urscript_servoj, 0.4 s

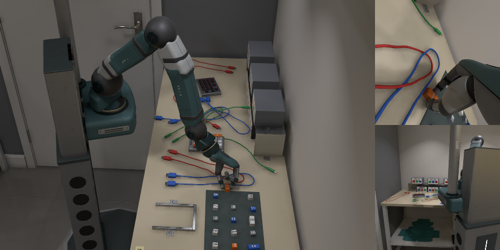R joints 43 38 127 -28 -36, 419 -347 16, -10 -39 -91, 97 -26 0, 4, tips 15 33 124, 16 60 126, 6 44 70. Torso joints 665. Base. Camera -10 -1475 1184, 19 78 -60, 97 -24 0
servoj([0.7529, 0.6567, 2.2196, -0.4892, -0.6353])
rq_move(245)
set_thumb([0.015, 0.033, 0.124])
set_index([0.016, 0.060, 0.126])
set_middle([0.006, 0.044, 0.070])
set_torso([0.665])
set_base([0.000, 0.000, 0.0000])

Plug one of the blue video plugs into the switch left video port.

servoj([0.7888, 0.6370, 2.1503, -0.3997, -0.6346])
rq_move(255)
set_thumb([0.016, 0.038, 0.123])
set_index([0.016, 0.055, 0.124])
set_middle([0.006, 0.044, 0.069])
